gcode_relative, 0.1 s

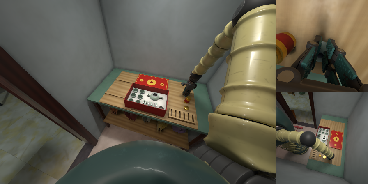R 618 -643 46, 0 0 -100, 85 -53 0, 13. Base. Head -14 47. Camera 128 -21 732, 67 -17 -73, -25 -97 0

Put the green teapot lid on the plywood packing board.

G91 G1 X0.3 Y0.3 Z-0.5 A0.0 B0.0 C0.0 S29.6
